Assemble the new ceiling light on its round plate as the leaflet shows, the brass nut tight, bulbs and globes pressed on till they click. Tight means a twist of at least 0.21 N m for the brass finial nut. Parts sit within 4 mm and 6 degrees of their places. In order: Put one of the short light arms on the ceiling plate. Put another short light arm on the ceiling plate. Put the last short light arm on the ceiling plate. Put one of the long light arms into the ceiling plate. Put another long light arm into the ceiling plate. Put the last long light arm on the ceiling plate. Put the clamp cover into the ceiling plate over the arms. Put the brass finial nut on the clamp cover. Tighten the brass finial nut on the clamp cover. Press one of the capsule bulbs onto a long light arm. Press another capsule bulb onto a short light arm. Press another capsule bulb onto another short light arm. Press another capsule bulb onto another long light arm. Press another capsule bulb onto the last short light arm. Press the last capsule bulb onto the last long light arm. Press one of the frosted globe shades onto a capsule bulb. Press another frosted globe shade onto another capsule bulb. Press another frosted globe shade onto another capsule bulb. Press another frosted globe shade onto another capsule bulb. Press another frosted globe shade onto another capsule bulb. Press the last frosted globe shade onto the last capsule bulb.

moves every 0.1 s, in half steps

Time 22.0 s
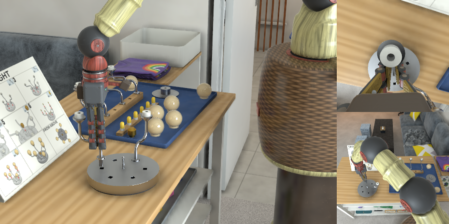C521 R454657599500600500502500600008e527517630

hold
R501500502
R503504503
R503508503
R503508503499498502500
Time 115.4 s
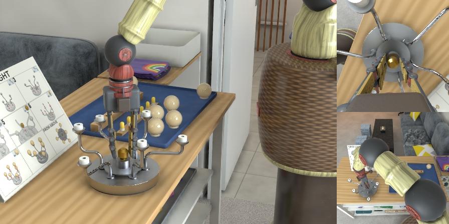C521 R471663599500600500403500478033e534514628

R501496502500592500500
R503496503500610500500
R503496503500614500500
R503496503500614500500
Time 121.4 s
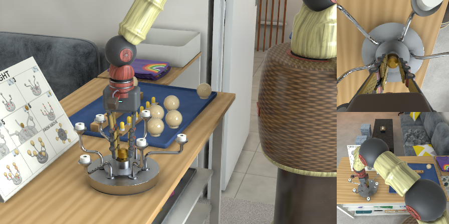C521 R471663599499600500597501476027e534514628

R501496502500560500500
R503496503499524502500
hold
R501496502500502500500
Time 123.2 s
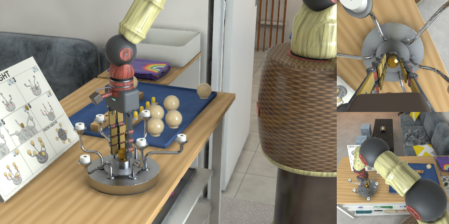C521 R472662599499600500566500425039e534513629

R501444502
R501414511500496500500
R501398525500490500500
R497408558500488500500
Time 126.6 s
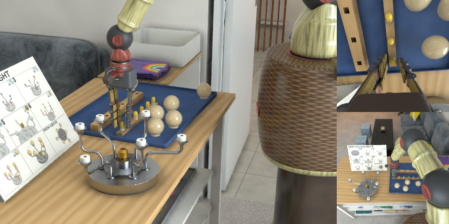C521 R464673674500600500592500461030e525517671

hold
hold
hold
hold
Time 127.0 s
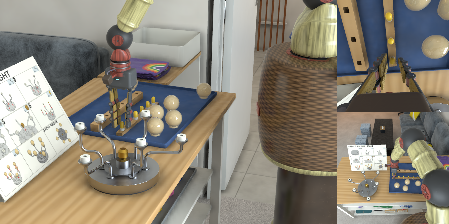C521 R464673674500600500592500461028e525518671

hold
hold
R501494502
R501480502
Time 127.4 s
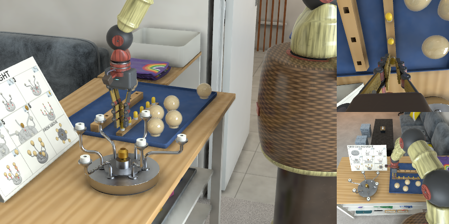C521 R464673674500600500592500461012e525517671

R502462501
R500438492500498500500
R501420477500494500500
R496410451500490500500
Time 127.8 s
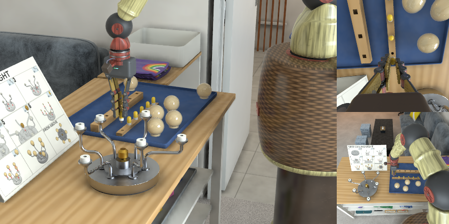C521 R464661672499600500593501463012e530509670

R494410425501488498500
R489420405501488498500
R489432394498486499500
R488442390498484499500
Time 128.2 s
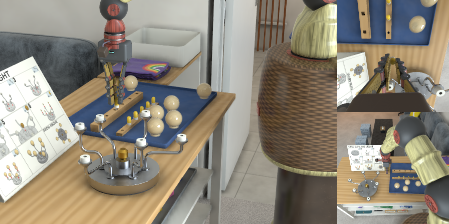C521 R462644652499600501596501472012e536499659

R486444389498482499500
R488446390498482499500
R488446390498482499500
R488448388498482499500
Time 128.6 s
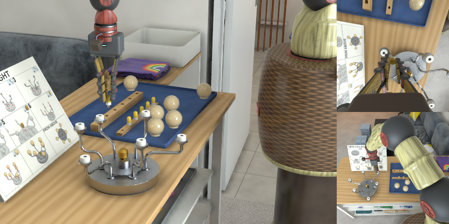C521 R459633627500600501599500485012e538497647

R488448388498482499500
R488450390498482499500
R488448390498482501500
R488454388498482501500
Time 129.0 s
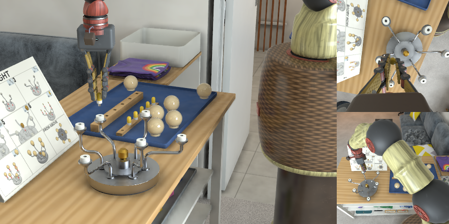C521 R455622602500600500600500499012e539497636

R487458385500482500500
R487472385500482500500
R486488387498484501500
R490518403498488501500
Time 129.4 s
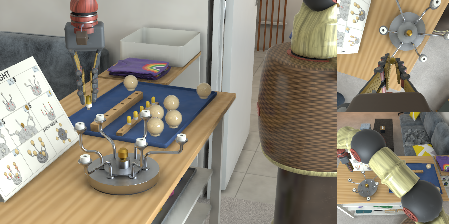C521 R452616576500600501599500512012e537504623

R494544425498490501500
R496576459498490501500
R498592485498490501500
R501584502
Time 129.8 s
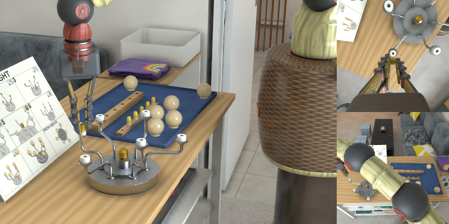C521 R451629564500600501598500519012e533518615

R503558505498498501500
R505526506
hold
R503496503
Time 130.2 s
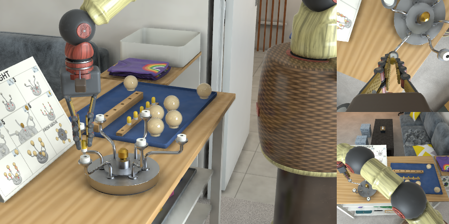C521 R451640564500600500598500521012e531521615

hold
hold
hold
R501496504
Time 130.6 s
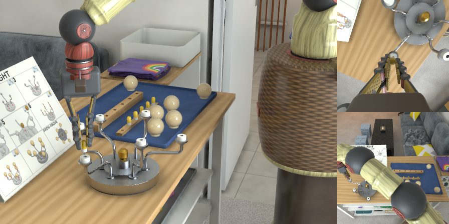C521 R451640564500600500598500521012e531522614

hold
hold
hold
R506500502
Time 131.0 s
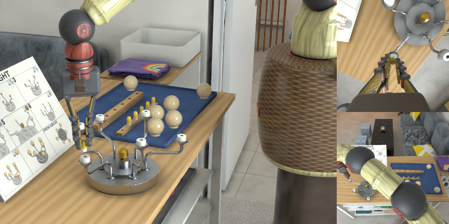C521 R451640565500600500598500521012e531522615

R506506500
R506508502
R503508503
R503508503
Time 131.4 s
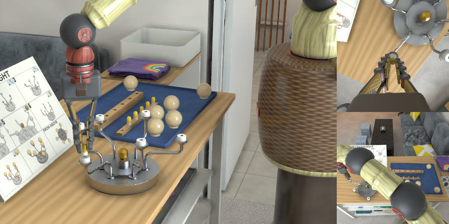C521 R451643564500600500598500521012e531523614

R503512503
R505516504
R506524506502500501500
R508532509
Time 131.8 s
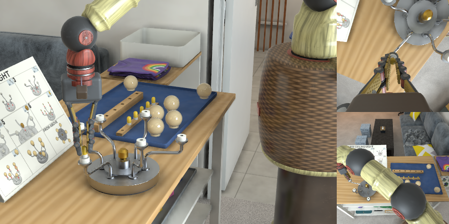C521 R451644564499600500598501521012e531524614

R510540509
hold
R510534509
R508522507
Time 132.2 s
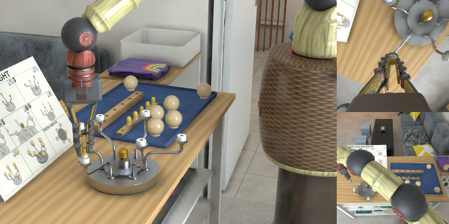C521 R451644564499600500598501521011e530526613

R506508506
R505498506
R505492504
R505490504
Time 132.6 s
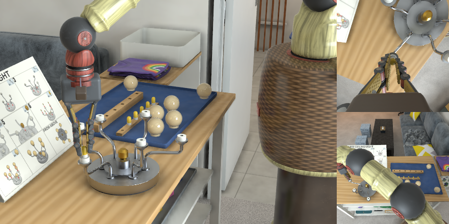C521 R451644564500600500598500521011e530525614

hold
hold
hold
R504494501500500500519
hold
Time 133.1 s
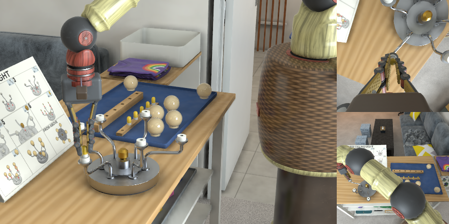C521 R451644565499600500598501521011e531524614

hold
R503490503
R503470503
R503446505
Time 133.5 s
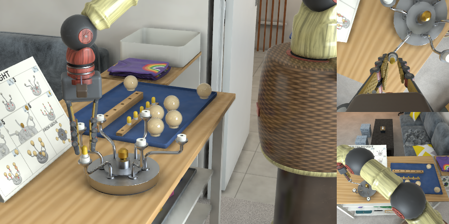C521 R451643564499600500598501521024e531522614

R505424518500504500500
R509418538500508500500
R512430569500510500500
R517456595501512498500
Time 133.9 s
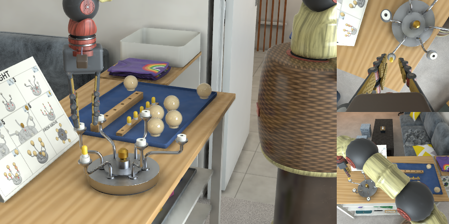C521 R452626572499600500599501516030e536509620

R520482613501514498500
R519498617501516498500
R521512617501518498500
R519518617500518500500
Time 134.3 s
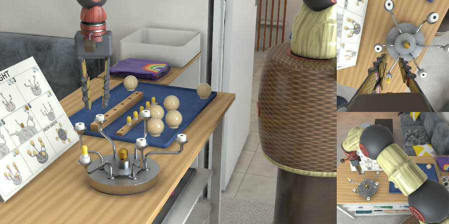C521 R456626597500600500600500504030e538500633

R519522617500518500500
R521522615502520501500
R521524615502520499500
R521524617502520499500
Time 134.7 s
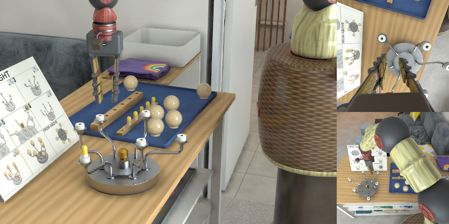C521 R460631622500600499599500489030e539496645

R521526617500520500500
R519524617500520500500
R519524617502520501500
R519524615502520501500
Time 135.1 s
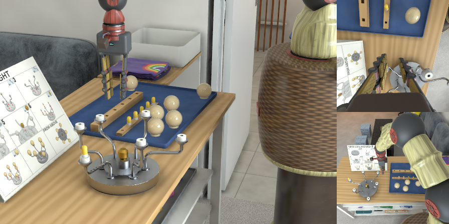C521 R463637645500600499597500476030e539495658

R519528615502518501500
R519532615502518501500
R517540610502516501500
R516552603502514501500
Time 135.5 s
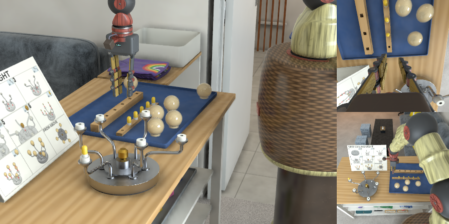C521 R467646673500600499592500461030e537498670

R514568584502512501500
R510576562502510501500
R507570531502506501500
R503552509502502501500
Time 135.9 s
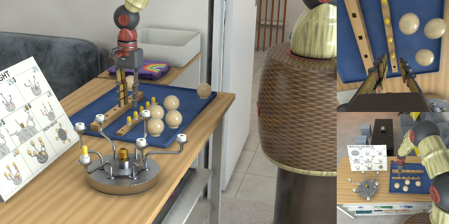C521 R469661687500600499589500454030e532508678

R500524500
R502504499
R502496499
hold
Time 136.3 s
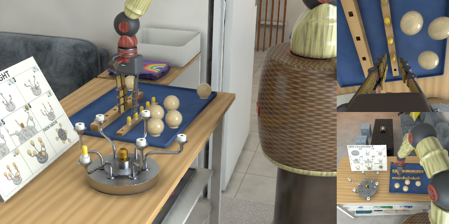C521 R469665687500600500589500454030e530510679

hold
hold
R501498498
hold
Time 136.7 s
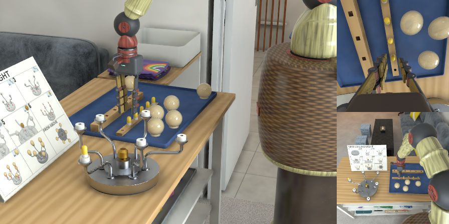C521 R469665686500600500589500454030e530510678

hold
hold
R502512499
R502528499
